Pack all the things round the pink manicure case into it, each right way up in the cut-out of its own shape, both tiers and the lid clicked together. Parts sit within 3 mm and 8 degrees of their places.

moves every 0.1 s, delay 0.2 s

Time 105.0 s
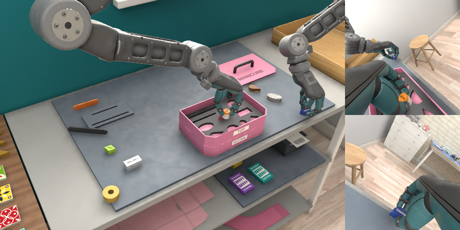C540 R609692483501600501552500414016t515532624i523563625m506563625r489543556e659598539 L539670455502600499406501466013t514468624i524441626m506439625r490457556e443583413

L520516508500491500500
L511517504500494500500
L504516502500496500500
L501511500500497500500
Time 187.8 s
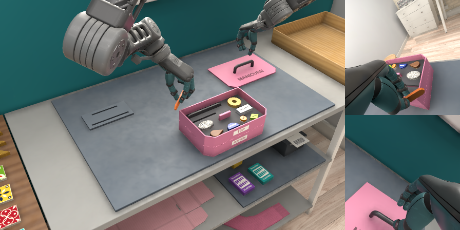C540 R567675554500600500447500585027t515526625i523568625m507568625r490540567e658588561 L504670470505600500407505537000t515463624i524447625m507447625r490456555e460588403

L535510490499528499500
L527518493500524499500
L516523496500520499500
L507523498499515500500t502488496m499505498
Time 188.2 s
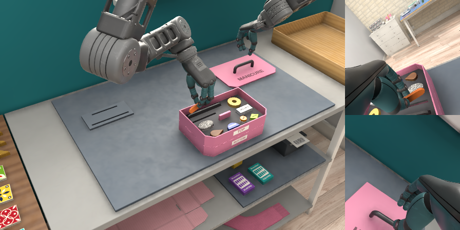C540 R567675554500600500447500585027t515526625i523568625m507568625r490540567e658588561 L519672465505600497429506570000t515463624i524447625m507447625r490456555e465599411

L502518499499511500500
L500510500500506500500
L499504500
hold
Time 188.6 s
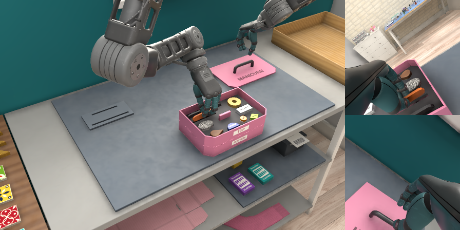C540 R567675554500600500447500585027t515526625i523568625m507568625r490540567e658588561 L522681465505600495445507583001t515463624i524447625m506447625r490456555e468606418

hold
R500509500 L501500501499500499500
R500519500500501501500 L501500502499501499500
R500526500 L501501502
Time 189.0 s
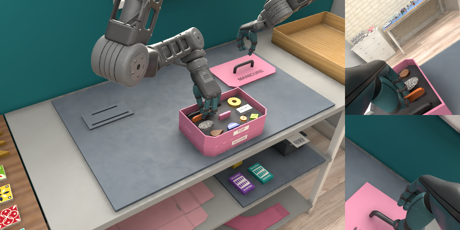C540 R567675554500600500447500585027t515526625i523568625m507568625r490540567e658588561 L521681465505600495445506583000t515463624i524447625m506447625r490456555e468606418

R501527500e492510498
R500524500 L500503500
R500519501 L499504500
R500510500 L500506500
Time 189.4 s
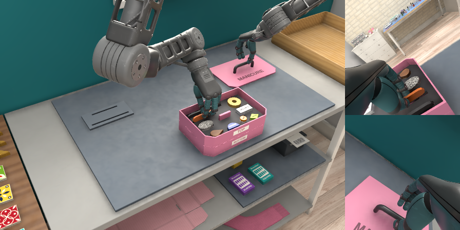C540 R567686554499600500448499585027t515526625i523568625m507568625r490540567e656592559 L522681465505600494446508584000t515463624i524447625m506447625r490456555e469607419

L500507500
R500500500
hold
hold
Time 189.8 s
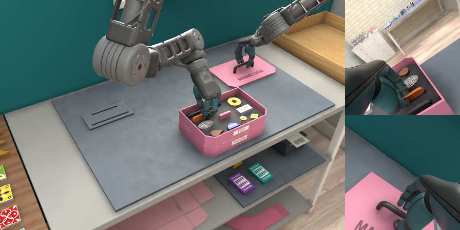C540 R567690554499600500448499585027t515526625i523568625m507568625r490540567e654594558 L522683465505600495446508584000t515462624i524447625m506447625r490456555e469607419

L500505499
L500504499
L500501499
L500499499
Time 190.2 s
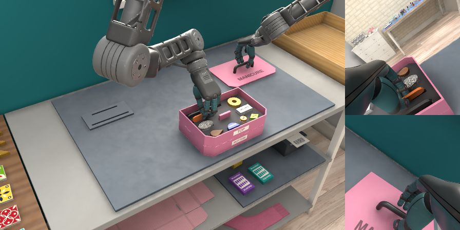C540 R567690554499600500448499585027t515526625i523568625m507568625r490540567e654594558 L522683465505600495446508584000t515463624i524448625m506447625r490456555e469607420

L499499500500498500500
L498500502
L498501502500498500500
L499502502
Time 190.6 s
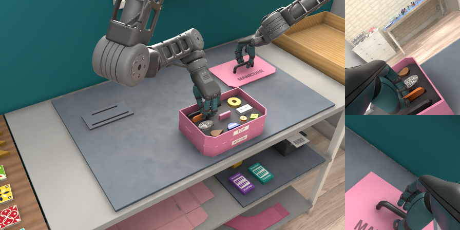C540 R567690554499600500448499585027t515526625i523568625m507568625r490540567e654594558 L522682465505600495445507583001t515463624i524447625m506447625r490456555e468607419

L499503501
L499504501
L499504501500500500500e504501499
hold
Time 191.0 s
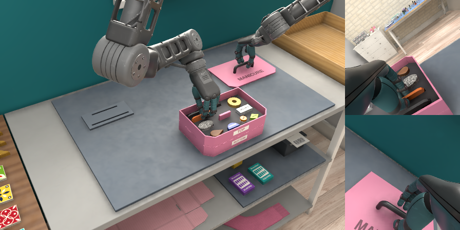C540 R567690554499600500448499585027t515526625i523568625m507568625r490540567e654594558 L521683466506600495444508583001t515462624i524447625m506446625r490456555e468607419

hold
Rt500505500i500496500m500495500 Lt501492497i499505498m500504498
Lt500497499i500502499m500502499
Rt500505500i500496500m500494500 Lt500501500i500499500m500499500
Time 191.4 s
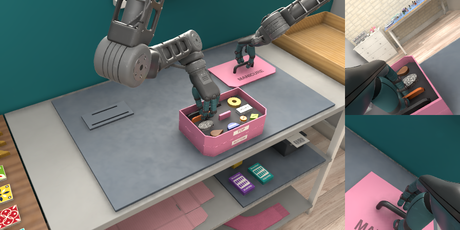C540 R567690554499600500448499585027t515526625i523568625m507568626r490540567e654594558 L521684466506600494444508583000t515462624i524447626m506446625r490456555e469607419

Rt500505500i500496500m500494500 Lt500503500i500497500m500497500
Rt500505500i500496500m500494500
Rt500505500i500496500m500494500
Rt500505500i500495500m500499499 Lt500503501
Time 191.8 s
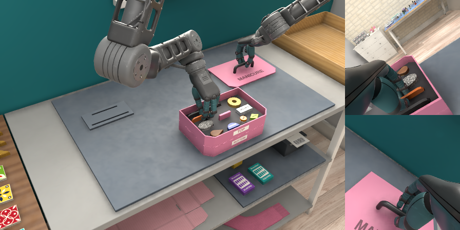C540 R567690554499600500448499585014t515532625i523562625m507560626r490540567e654594558 L521684466506600494444508583004t515462623i524444626m507443626r490456555e469607419

Rt500500499 L500501500t500504501
Rt500500499i500495500 Lt500505501
Rt500509498i500497499m499494498r500500499
Rt501517495i499494497m499491497r500500497 Lt500506502
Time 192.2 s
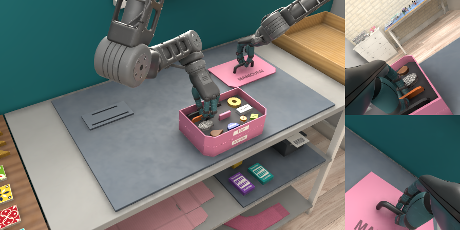C540 R567690554499600500448499585010t515534625i524559626m507559626r490540567e654594558 L521684466506600495444508583004t515462623i524443626m507443626r490456555e469607419

Rt502523492i498492496m499489496
Ri498491496m499489495r500500497 Lt500506502
Rt502520492r500500497 L499499501
R500499500r500500497 L499497501t500507502
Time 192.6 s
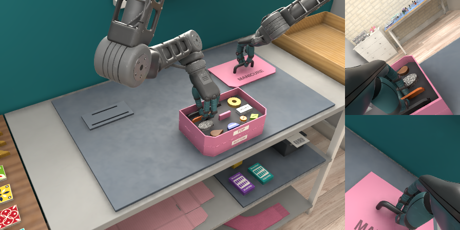C540 R567690554499600500448499585007t515536624i524558625m506558626r490540564e654594558 L521684466506600495444508583005t516463623i524443626m507443626r490456555e469607419

R500496500r500500497 L499492501
R500492500 L499487501
R499490501r500501497 L499484501t500502500
R500491501 L500484500t500497500i500498500m500499500r500501503
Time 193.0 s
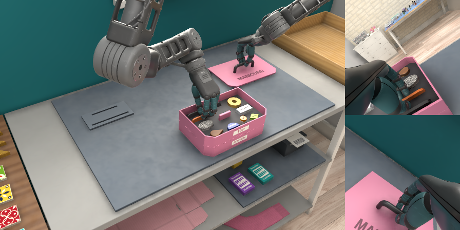C540 R567689554499600500448499585007t515536624i523558625m506558626r490540560e654594559 L521681466506600495444508583010t516468625i524443626m507443626r490456555e469607419

R500493500 L500490500t500495499r500501505
Rm500488495r500501498 Lr500501505
Lr500501505
Lr500501505
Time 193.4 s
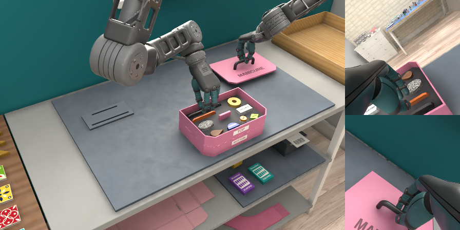C540 R567686554499600500448499585007t515536624i523558625m506558626r490541558e655592559 L521676466506600495444508583009t516466625i524442626m507442626r490457559e467606418

R500497500r500501499 L499499501500499500500r500502504
R500487500 L489494504500496500500r500501503
R499473498 L476488509501492501500
R495461489 L460487514501488502500
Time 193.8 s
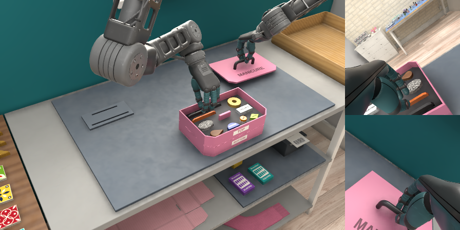C540 R567685554499600500448499585006t515536624i524558625m507558626r490543556e655592559 L520676467506600495443508582008t516465624i524442626m507442626r490459565e467606418

R492456477500499500500 L450490517502484502500e479483492
R487464462 L445493519502481502500e480482492
R484477451 L445493519502480502500e481482494
R480488444501500499500e480536472 L445494520501481503500e483484497
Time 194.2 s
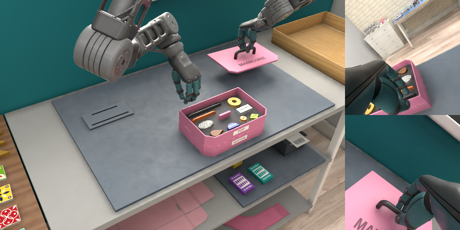C540 R565669548499600500447499585006t515536624i524558625m507558626r490543555e658589559 L503671473504600498429505570008t516465624i524442626m507442626r490459566e460600416

R479495442e476538467 L447497519501483503500e486488499
R480498442e474535463 L457502516501486502500e491494501
R481499442 L470506511501490502500e496498502
R481498442500499500500 L485505505
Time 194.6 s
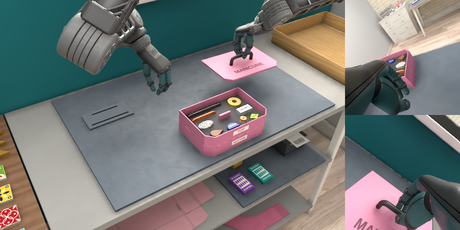C540 R557665525500600501447499585006t515536624i524558625m507558626r490543555e651601549 L481669481501600500413501550008t516465624i524442626m507442626r490459566e453594414

R480498443
R480498443
R480498442500500499500e470517457
R481498442e468513458
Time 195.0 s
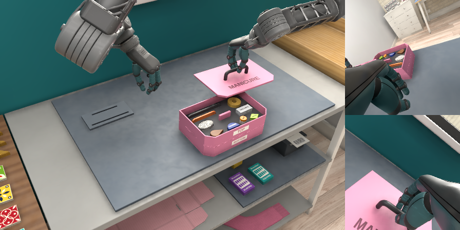C540 R549665501500600502447499585006t515536624i524558625m507558626r490543555e641613532 L476671483500600500410500544008t516465624i524442626m507442626r490459566e452594415

R481498444500499500500
R483500449t502519493m499488494
R485502457e485496457
R489505469e491495465
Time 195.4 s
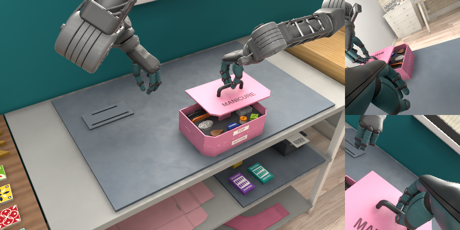C540 R541664478501600502446499584006t515536624i524558625m507558626r490543555e628618514 L476671483500600500410499544008t516465624i524442626m507442626r490459566e452594415

R494507479
R497505491500500500500 L500500501
hold
R500500500
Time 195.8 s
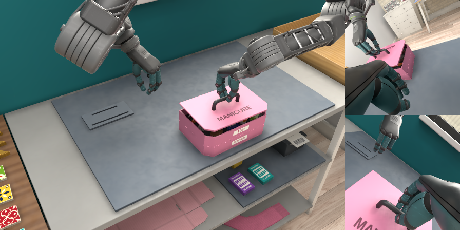C540 R537667466501600502446499584007t516536624i524558625m508557626r490543555e623617501 L476671483500600500410499544008t516465624i524442626m507442626r490459566e452594414

hold
hold
hold
R500501500498499499500
R500503499497497499500
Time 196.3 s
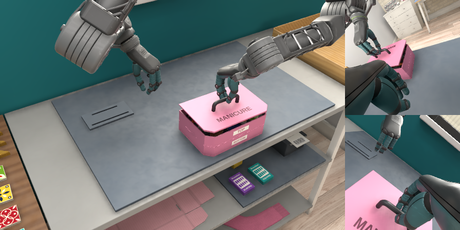C540 R537667466501600502446499584007t516536624i524558625m508557626r490543555e622617500 L476671483500600501410499544008t516465624i524442626m507442626r490459566e452594414

R500505500
R500506500499499500500
R501505500
R501503501t501519493m498488493
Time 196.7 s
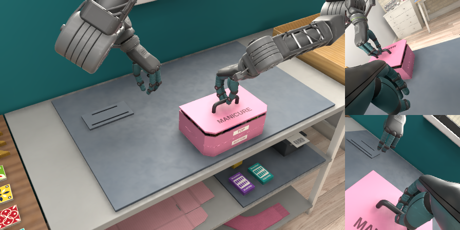C540 R537668466502600499444502583007t516536624i524558625m508557626r490543555e623617501 L476671483500600501410499544008t516465624i524442626m507442626r490459566e452594414

R501501504
R501500506
R501501504501500500500
R500502500502500500500
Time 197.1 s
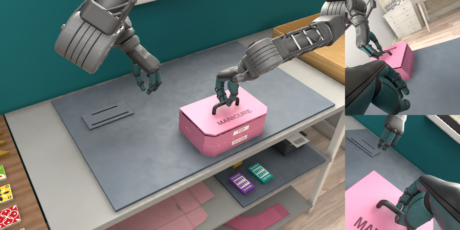C540 R538670466502600499444502583006t516536624i524558625m507557625r490543555e623617502 L476671483500600501410499544008t516465624i524442626m507442626r490459566e452594414

R499502498503500500500
R500502498
R501502499
R501501499
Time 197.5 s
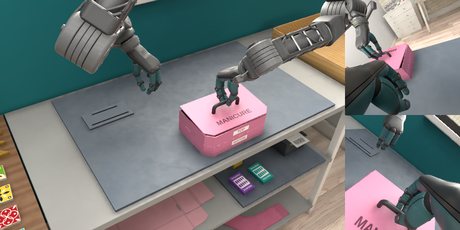C540 R538671467502600501444500583006t516536625i523558625m507556625r490543555e623617502 L476671483500600501410499544008t516465624i524442626m507442626r490459566e452594415

hold
hold
R501494499t500520493
R501487499
R501483500
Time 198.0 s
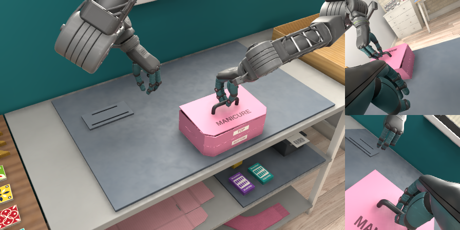C540 R538671467502600502444500583006t516536625i524558625m507557625r490543555e623617501 L476671483500600501410499544008t516465624i524442626m507442626r490459566e452594415

R500485500
R499495501501500500500t502511495i499496499m499496499
R499501500t502512495
R500502500t500497502i501501502m500500503r500497511
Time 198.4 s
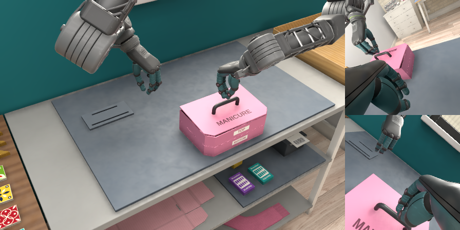C540 R538666467503600502444500583000t515545622i523553623m506551622r490543555e624617501 L476671483500600501410499544008t516465624i524442626m507442626r490459566e452594414

Ri501500502
Rt499499502i501498501m501499502
Rt499499500m501500500
Rt500504499i499498499m500498499r500501500
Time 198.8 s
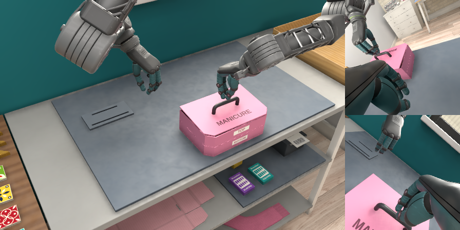C540 R538666467503600503444499583000t516542624i524555626m506552625r490540565e623617501 L476671483500600501410499544008t516465624i524442626m507442626r490459566e452594414

Rt500499499i500502499m500502499
Rt499491500i500509500m500510500
Rt499486500i500513500m500514500
Rt499487501m500512501
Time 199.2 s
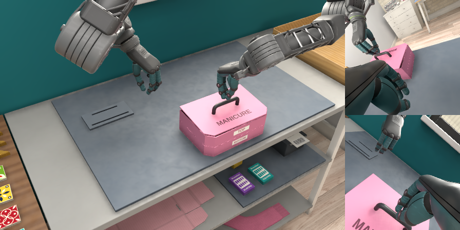C540 R538666467503600503444499583000t516542624i524554625m507552625r490541566e623617501 L476671483500600501410499544008t516465624i524442626m507442626r490459566e452594414

hold
hold
hold
R500501500
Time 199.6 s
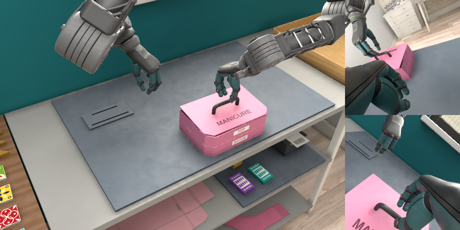C540 R538666467503600503444499583023t515528625i523566625m507566625r490541566e623617501 L476671483500600501410499544008t516465624i524442626m507442626r490459566e452594414

R500503500501502502500
R501507500501504504500
R501509500501503503500
R500510500
R499508500
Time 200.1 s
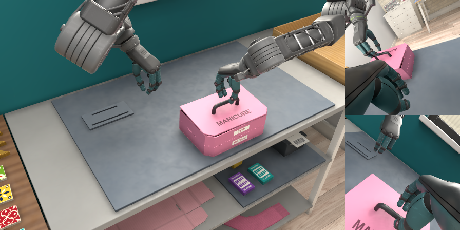C540 R538667467500600503446497584024t515527625i523566625m507566625r490541566e623617500 L476671483500600501410499544008t516465624i524442626m507442626r490459566e452594414

R500506500
hold
hold
hold
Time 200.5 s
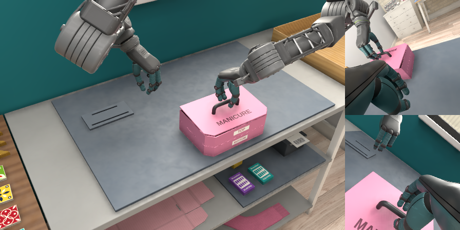C540 R538671467499600504447496585024t515527625i523566625m507566625r490541566e623617500 L476671483500600501410499544008t516465624i524442626m507442626r490459566e452594414

R499500500t500507500i500496501m500495500
hold
Rt500507500i500495500m500494500
Rt500506500i500493500m500494500
Rt500501500i500493500m500494500
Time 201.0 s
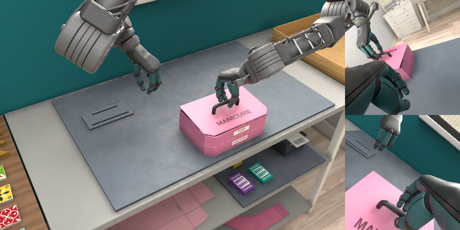C540 R538671467499600504447496585016t515532625i524564626m507562626r490541566e623617500 L476671483500600501410499544008t516465624i524442626m507442626r490459566e452594414

Rt500500499i500493499m500494499
Rt501507498i500497499m499497499
Rt502516495i499495497m499495497r500500498
R501500499t502523492i498492496m499493495r500500497
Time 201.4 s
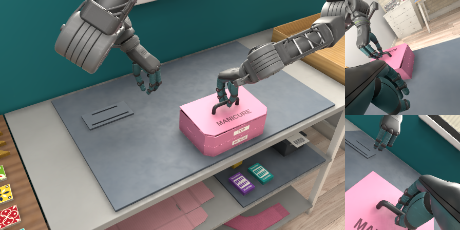C540 R538671467499600504447496585009t515533625i524558626m507557626r490541566e623617501 L476671483500600501410499544008t516465624i524442626m507442626r490459566e452594414

Rt502523491i498490496m499490495
Rt502522492i498489496r500500497
Rr500500497
hold
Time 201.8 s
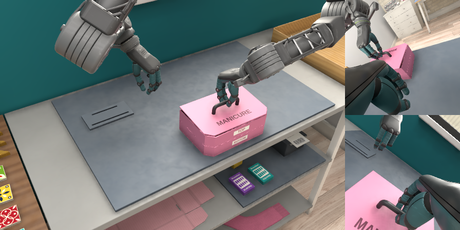C540 R538671467499600504447496585007t515536624i524558625m506558625r490541563e623617501 L476671483500600501410499544008t516465624i524442626m507442626r490459566e452594414

Rr500500497
hold
hold
R500497501499500501500r500501498
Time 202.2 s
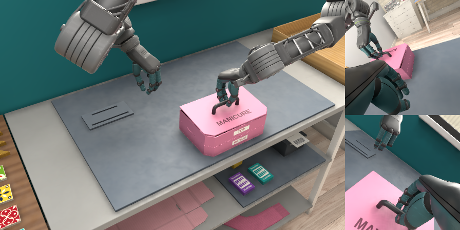C540 R538671467499600504447496585006t515536625i524558625m506557626r490541560e623617500 L476671483500600501410499544008t516465624i524442626m507442626r490459566e452594414

R500496501
R501496500499499501500
R501496499500498500500r500501499e499501504
R501496498500498500500
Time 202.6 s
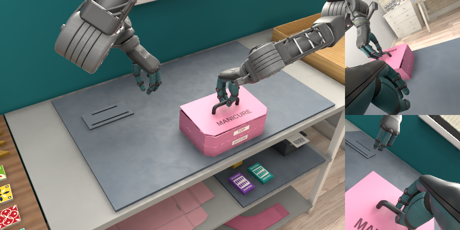C540 R538671467499600503447497585007t515536625i524558626m506557626r490542557e624617501 L476671483500600501410499544008t516465624i524442626m507442626r490459566e452594414

R500497497500498500500
hold
hold
hold
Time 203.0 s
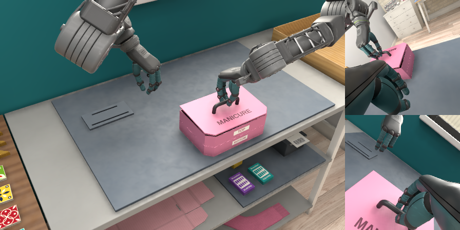C540 R538670466498600503445496584006t515536625i524558626m506558626r490543556e623617502 L476671483500600501410499544008t516465624i524442626m507442626r490459566e452594415

R501501500
R501501500500501499500
R501501500
R500501499500501499500
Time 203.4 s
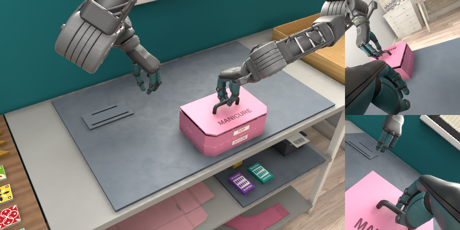C540 R538670466498600503445497583006t515536625i524558626m506558626r490543556e623617502 L476671483500600501410499544008t516465624i524442626m507442626r490459566e452594415

hold
R500501499499500499500
hold
R500501500499500499500
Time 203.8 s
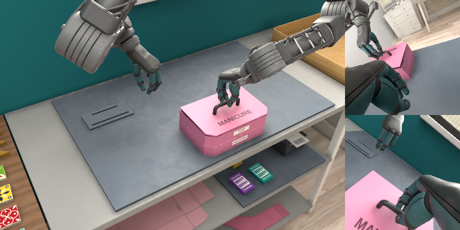C540 R538671466500600503446497584006t515536625i524558626m506558626r490543556e623617501 L476671483500600501410499544008t516465624i524442626m507442626r490459566e452594415

R500501500499500499500
R500502500499500499500
hold
hold
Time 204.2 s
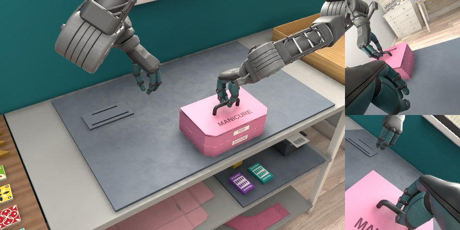C540 R538671466501600502446499584006t515536625i524558626m506558626r490543556e623617501 L476671483500600501410499544008t516465624i524442626m507442626r490459566e452594415

hold
R501503499
R501506499
R501509500t501520492i497488495m500489494r500501499
R501512500
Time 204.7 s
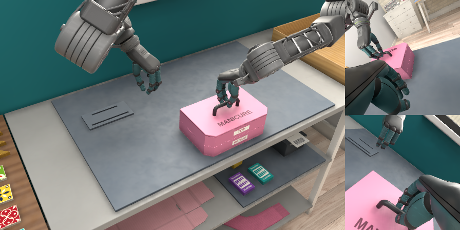C540 R538672466501600501446500584006t515537625i524558626m506558626r490543556e623617501 L476671483500600501410499544008t516465624i524442626m507442626r490459566e452594415

R501514500
R500510500t502514495m500493497
R499508501t502513495i499495499m500496499
R499508500
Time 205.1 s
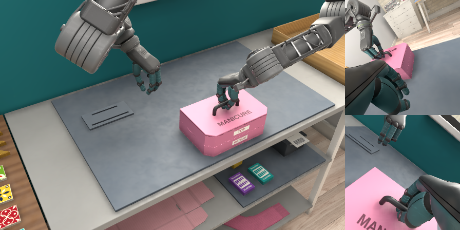C540 R539676466501600501446500584000t515544622i522553623m506552622r490544555e623617501 L476671483500600501410499544008t516465624i524442626m507442626r490459566e452594415

R500511501
R500514501i500495498
R500514501
R500513501
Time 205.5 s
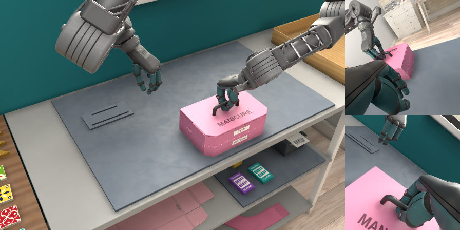C540 R538677466501600501446500584000t514544622i522551624m506552623r490544555e622617501 L476671483500600501410499544008t516465624i524442626m507442626r490459566e452594415

R500508501t503513495
R501503501
R500498501
R500494501
R500491501m499495497
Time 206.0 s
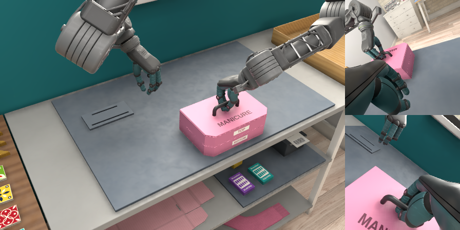C540 R538677466501600501446500584000t514545622i523551623m506552624r490544555e622617501 L476671483500600501410499544008t516465624i524442626m507442626r490459566e452594415

R499491501t502514494i498494498m499495497
hold
hold
R499495499i498492497m500495498
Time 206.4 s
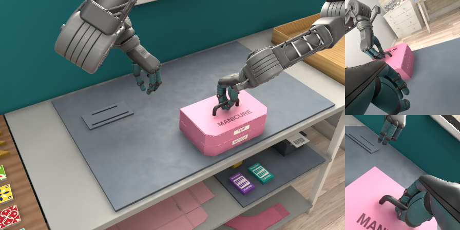C540 R539675466502600501446500584000t515544622i523553624m506551623r490544555e623617501 L476671483500600501410499544008t516465624i524442626m507442626r490459566e452594414

hold
hold
hold
hold
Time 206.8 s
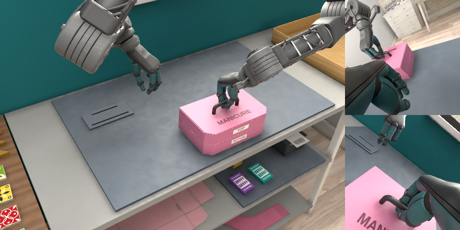C540 R538675466502600501446500584000t515544622i523553625m506551623r490544555e623617501 L476671483500600501410499544008t516465624i524442626m507442626r490459566e452594414

R500499499
R500500499
R500501500
R500500501
